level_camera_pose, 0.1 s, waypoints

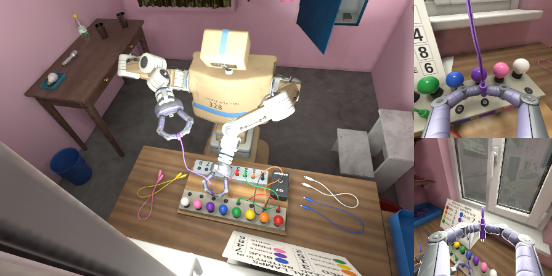R -149 597 458, 31 23 -92, -95 2 -32, 4, tips 0 -11 130, 0 10 131. L -75 950 415, -39 47 -80, -90 1 44, 5, tips 0 12 129, 0 -10 129. Base. Camera 1048, -8 80 60, 99 10 0
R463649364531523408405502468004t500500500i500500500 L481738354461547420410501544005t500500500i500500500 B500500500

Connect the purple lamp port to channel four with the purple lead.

R463649364531523408405502468000t500507496i500485490 L481738354462547420410501544000t500484489i500526480 B501500500
